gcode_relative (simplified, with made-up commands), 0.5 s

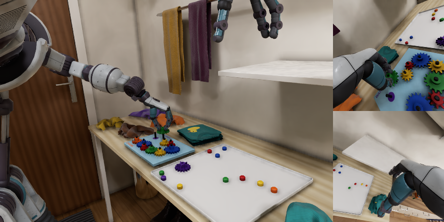R 566 -352 525, 0 0 -100, 100 0 0, 119, tips 21 -14 152, 30 130 154, 6 130 155. L 581 313 98, 3 0 -100, -95 32 -3, 12, tips 22 -42 152, 33 -75 154, 9 -75 154. Camera 165 -845 518, 35 90 -26, 92 -38 -8

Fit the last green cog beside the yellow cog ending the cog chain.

T2 G91 G1 X-0.8 Y-1.4 Z-4.4 A0.0 B0.0 C-3.9 S0.0
